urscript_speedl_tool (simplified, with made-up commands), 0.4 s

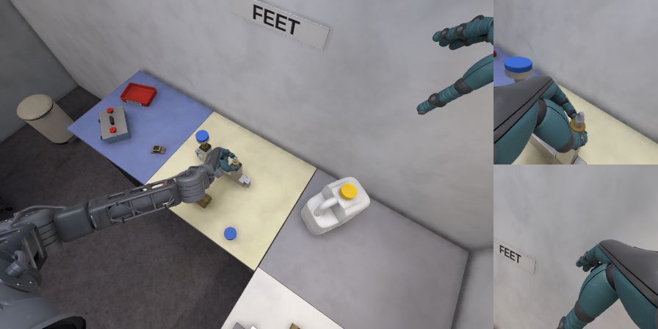R 287 260 296, -29 84 45, 31 -36 88, 96, tips 15 -12 123, 21 106 124, 4 106 125, -13 107 122. L -40 741 398, 68 71 20, 28 1 -96, 8, tips 16 -30 124, 16 -63 125, 7 -44 63, -10 -42 56. Camera 1675, 0 89 46, 100 0 0

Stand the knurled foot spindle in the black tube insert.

right: speedl(in_tool([0.000, 0.000, 0.000, 0.00, 0.00, 0.00]), a=5)
right: rq_move(0)
right: set_thumb([0.000, 0.000, 0.000])
right: set_index([0.000, 0.000, 0.000])
right: set_middle([0.000, 0.000, 0.000])
right: set_ring([0.000, 0.000, 0.000])
left: speedl(in_tool([-0.005, -0.003, 0.001, 0.01, -0.06, 0.01]), a=5)
left: rq_move(255)
left: set_thumb([-0.004, 0.046, 0.014])
left: set_index([-0.007, -0.044, 0.014])
left: set_middle([0.000, 0.000, 0.000])
left: set_ring([0.000, 0.001, -0.001])
